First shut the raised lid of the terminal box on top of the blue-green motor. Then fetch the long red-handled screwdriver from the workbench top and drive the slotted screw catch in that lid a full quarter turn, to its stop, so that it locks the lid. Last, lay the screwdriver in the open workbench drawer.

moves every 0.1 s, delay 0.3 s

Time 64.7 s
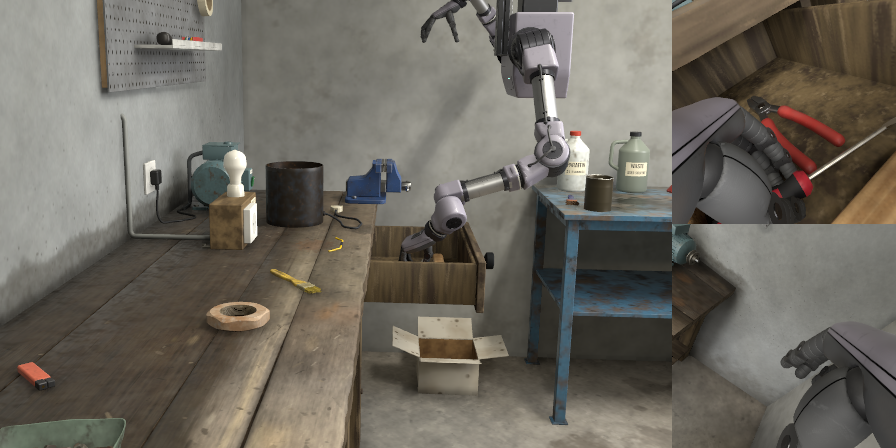C513 R598488970500600500400500508096t515488623i526605624m505606625r484606622l460602603e666486999 L563654788506597525591505459014t515469624i522439625m505442625r488442621l470443609e652572777

Lt500500499i500499500m500499500
Lt500502500i500497500m500496500r500496500l499496500
Lt500506500i501492500m500489500r499493500l498492500
Lt500509500i501489500m500484500r499486500l498491501
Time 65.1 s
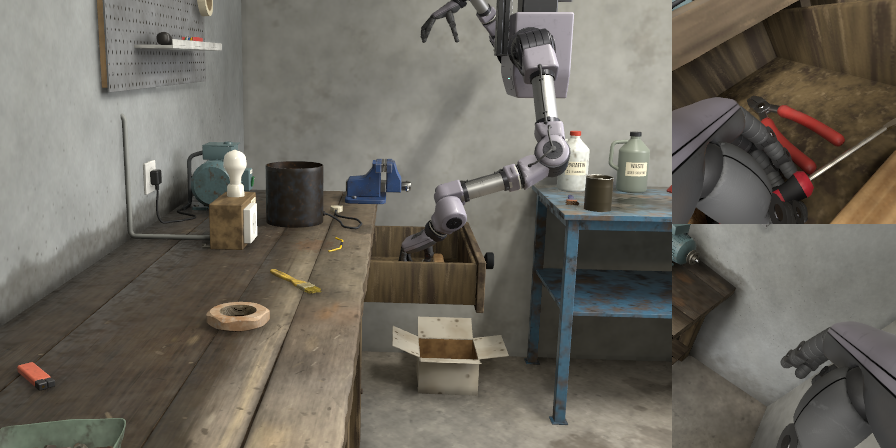C513 R598488970500600500400500508096t515488623i526605624m505606625r484606622l460602603e666486999 L563654788506597525591505459018t515472624i522437625m505441625r488441621l470442609e652572777

Lt500507500m500485499r499487500l498490501
Lt500503500i500496500m500494500r499486500l498492500
Lm500501500r499490500
L500499500m500503501r500497501l499497500
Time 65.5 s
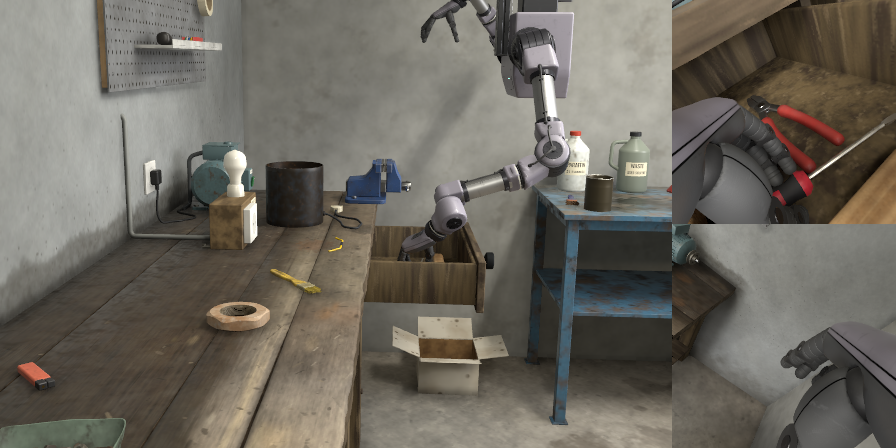C513 R598488970500600500400500508096t515488623i526605624m505606625r484606622l460602603e666486999 L563654788506597525591505459035t515478624i523428625m505428625r487432621l468433609e652572777

L500496500r500503501
L500491500t500501500m500499500l500499500
L500483500m500499500l500499500
L500474500t500502500i500499500m500498500l500498500
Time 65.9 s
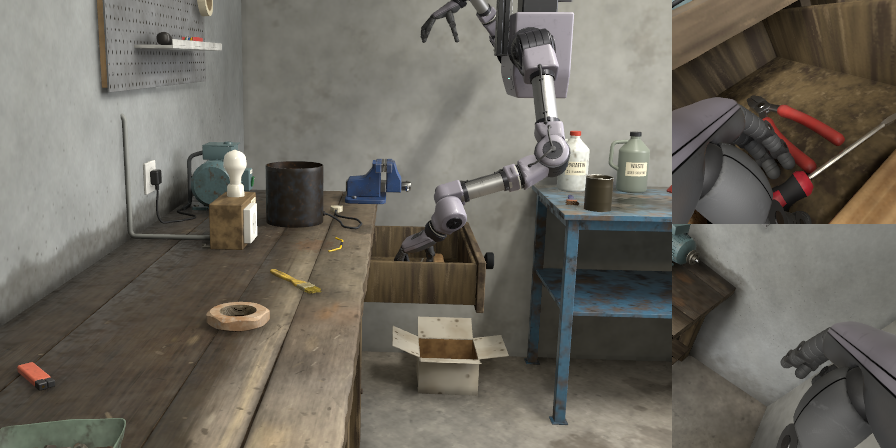C513 R598488970500600500400500508096t515488623i526605624m505606625r484606622l460602603e666486999 L563654788506596526591505459038t515480624i523426625m505427625r486421621l466426609e652571776

L500465499
L500459500t500502500i500498500m500498500r500498500l500498500
L500455500t500505500i501495500m500495500r500495500l499495500
L500453500t500502500i500498500m500498500r500498500l500498500
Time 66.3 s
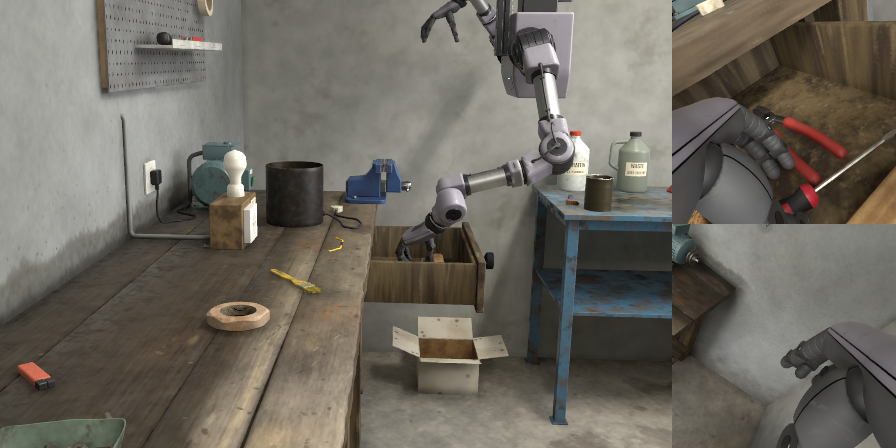C513 R598488970500600500400500508096t515488623i526605624m505606625r484606622l460602603e666486999 L563645788506597525591505459040t515481624i523426625m505425625r487425622l466425610e656567770

L500452500t500504500i500496500m500496500r500496500l499496500
L499453500t500501500i500499500m500499500r500499500l500499500
L499456499t500505500i500495500m500496500r500495500l499496500
L500461499t500501500i500499500m500499500r500499500l500499500
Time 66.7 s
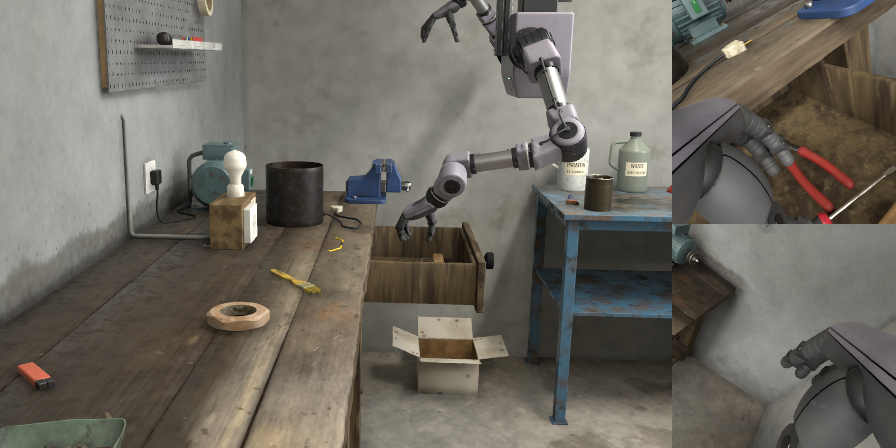C513 R598488970500600500400500508096t515488623i526605624m505606625r484606622l460602603e666486999 L563625788506597525591505459047t515484624i523422625m505422625r486422622l465421610e658552755

L500472500t500504500i500496500m500496500r500496500l499496500
L500483501t500506500i501494500m500494500r499494500l499494500
L500492502t500510500i501490500m500490500r499490500
Lt500512500i501489500m500489500r499489500l499494499
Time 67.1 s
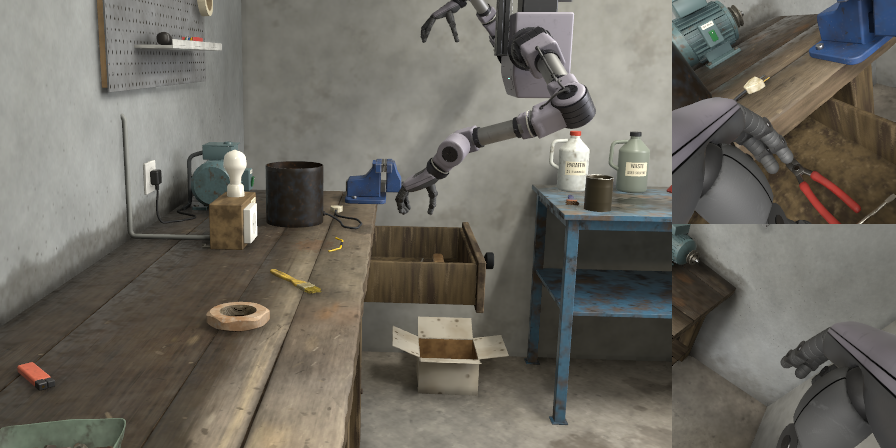C513 R598488970500600500400500508096t515488623i526605624m505606625r484606622l460602603e666486999 L563607788506597525591505459053t515487624i524419625m505419625r486419622l465418610e651525740

Lt500512500i501489500m500489500r499489500l498491497
Lt500512500i501489500m500489500r499490500
Lt500511499m500489500r499489500l498492497
Lt500508499i501494500m500491500r499491500l498493497
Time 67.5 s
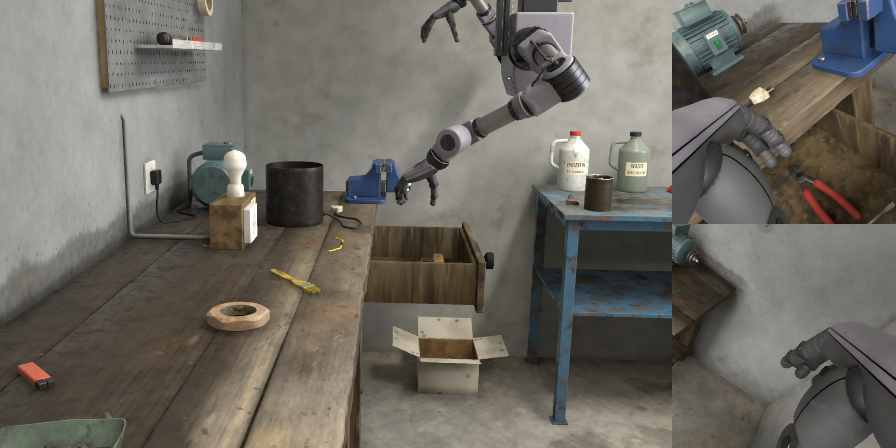C513 R598488970500600500400500508096t515488623i526605624m505606625r484606622l460602603e666486999 L563604789506596526591505459075t515498624i525408625m505408625r485408622l463411609e647518738

Li500495499l498493496
hold
hold
hold
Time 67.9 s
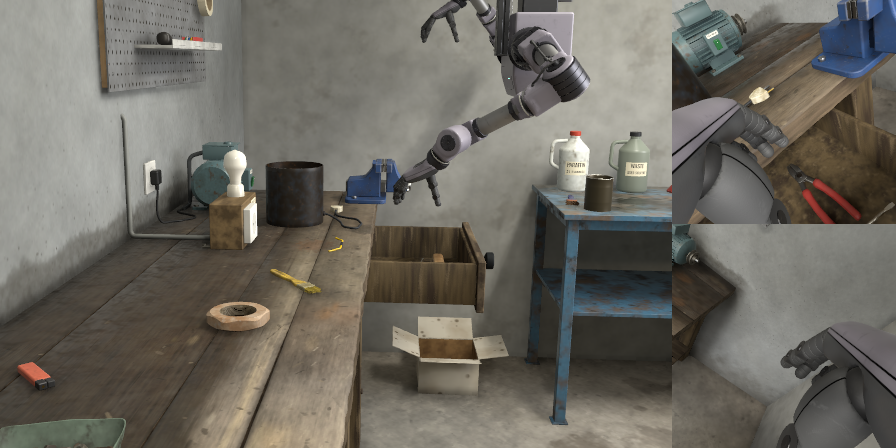C513 R598488970500600500400500508096t515488623i526605624m505606625r484606622l460602603e666486999 L563604788506596526591505459096t515511623i526397625m505395626r484395622l461401605e647518738

hold
hold
hold
hold
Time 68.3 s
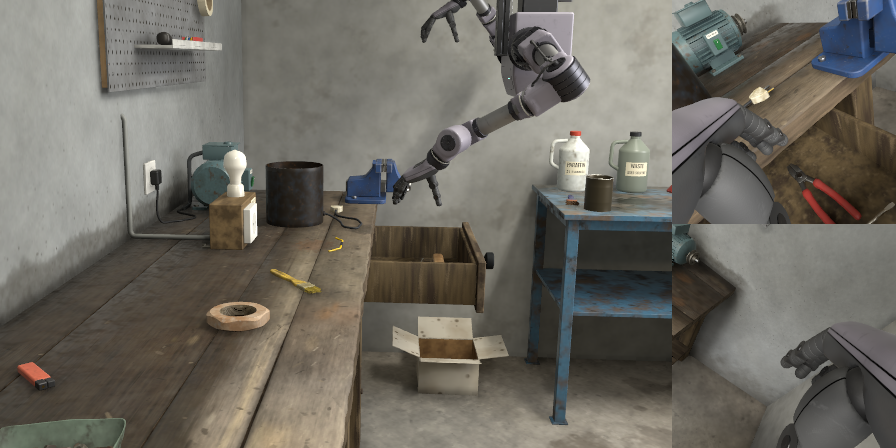C513 R598488970500600500400500508096t515488623i526605624m505606625r484606622l460602603e666486999 L563604788506596526591505459096t515512623i526397625m505394626r484394622l461401605e647518738

hold
hold
hold
hold
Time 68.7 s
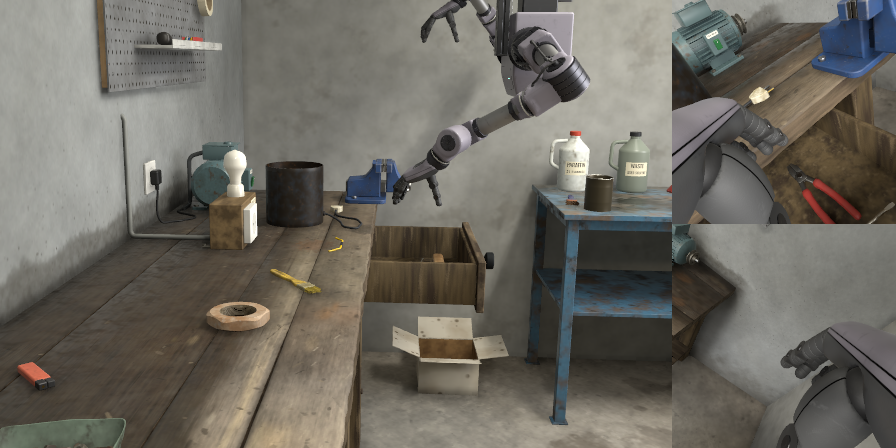C513 R598488970500600500400500508096t515488623i526605624m505606625r484606622l460602603e666486999 L563604788506596526591505459096t515512623i526397625m505394626r484394622l461401605e647518738

hold
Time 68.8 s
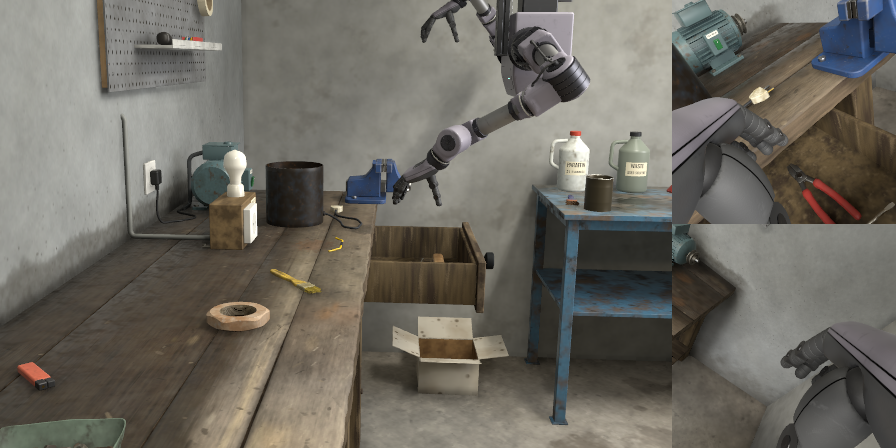C513 R598488970500600500400500508096t515488623i526605624m505606625r484606622l460602603e666486999 L563604788506596526591505459096t515512623i526397625m505394626r484394622l461401605e647518738

hold
hold
hold
hold
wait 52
done
